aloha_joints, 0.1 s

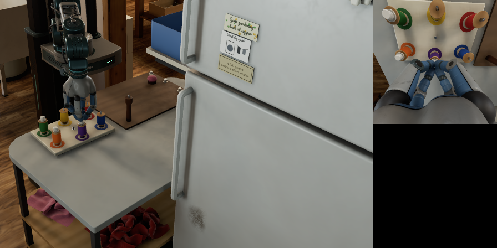R joints 49 -22 40 66 0 74 -74, 597 -345 110, 0 0 -100, 69 72 0, 4, tips 0 -11 160, 11 0 159, 0 12 159, -11 0 159. Torso joints 530. Camera 1808 -1103 988, -57 62 -54, 70 71 7
[0.856, -0.383, 0.700, 1.160, 0.003, 1.284, -1.286, 0.03, 0.000, -0.011, 0.160, 0.011, 0.000, 0.159, 0.000, 0.012, 0.159, -0.011, 0.000, 0.159, 0.530]

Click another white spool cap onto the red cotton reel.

[0.851, -0.383, 0.679, 1.157, 0.004, 1.308, -1.282, 0.14, 0.000, -0.023, 0.158, 0.022, 0.000, 0.158, 0.000, 0.022, 0.158, -0.022, 0.000, 0.158, 0.530]
